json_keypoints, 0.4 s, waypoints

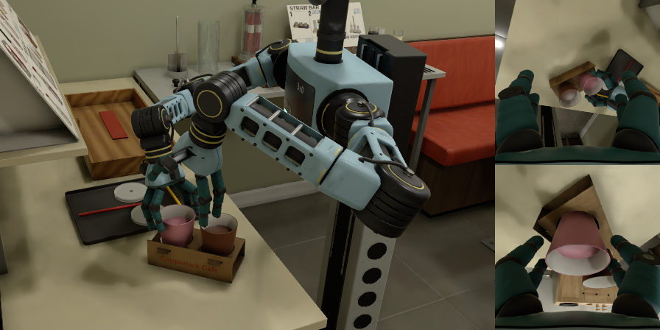R 426 114 106, -19 33 -93, -87 -50 0, 87, tips 19 -52 131, 19 51 131, -19 52 131, -19 -52 131. L 428 285 271, 22 -27 -94, 60 -72 35, 112, tips 19 65 131, 19 -66 132, -19 -66 131, -19 66 131. Base. Camera 544 1107 769, -24 -85 -47, -97 24 5
{"right": {"points": [448.2, 75.1, 217.6, 472.4, 141.0, 106.5, 379.0, 87.8, 106.5], "thumb": [18.9, -52.1, 131.0], "index": [18.6, 51.5, 131.2], "middle": [-18.6, 51.7, 131.1], "ring": [-18.6, -51.8, 131.2]}, "left": {"points": [401.7, 317.2, 384.0, 468.0, 238.1, 294.1, 388.5, 332.7, 248.6], "thumb": [18.6, 65.4, 130.9], "index": [18.6, -66.0, 131.5], "middle": [-18.6, -65.6, 131.0], "ring": [-18.6, 65.5, 131.1]}, "base": [0.0, 0.0, 0.000]}

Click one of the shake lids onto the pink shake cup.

{"right": {"points": [452.1, 48.2, 272.4, 484.3, 106.5, 157.6, 384.1, 54.0, 158.6], "thumb": [18.9, -54.6, 130.9], "index": [18.6, 54.9, 131.2], "middle": [-18.6, 55.2, 131.1], "ring": [-18.6, -54.6, 131.2]}, "left": {"points": [401.6, 317.4, 384.1, 467.8, 238.2, 294.2, 388.3, 332.8, 248.7], "index": [18.6, -65.9, 131.6], "middle": [-18.6, -66.0, 131.5], "ring": [-18.6, 65.3, 131.6]}, "base": [-0.1, 0.0, 0.000]}
